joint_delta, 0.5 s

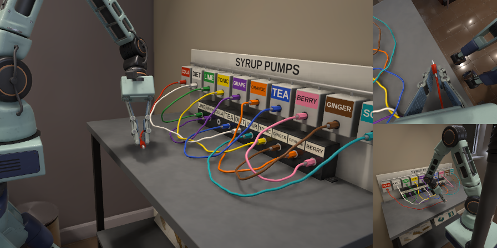R joints -26 19 -15 126 -28 51 136, 367 -51 929, -11 -48 -87, -97 24 -1, 14. Torso joints 336. Base. Camera 49 -891 1221, 47 84 -27, 88 -48 2

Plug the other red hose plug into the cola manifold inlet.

R479450534463448522361486 B500500500
